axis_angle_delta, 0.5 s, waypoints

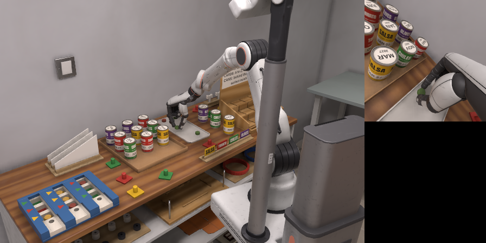R 715 84 47, 3 2 -100, 82 57 4, 7, tips 21 45 177, 22 85 179, 9 62 101, -14 58 90, -30 56 81. Base. Camera -713 709 820, 82 -38 -44, -42 -91 0

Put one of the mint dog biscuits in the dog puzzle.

position: -6.0 6.7 8.3; rotation: -0.05 -0.81 -0.58 1.7; gripper: 0.0; thumb: 0.0 0.5 -0.1; index: 0.0 -0.4 -0.1; middle: 0.0 0.0 -0.1; ring: 0.0 0.1 -0.2; little: 0.0 0.1 -0.1
base: 0.0 0.0 0.0
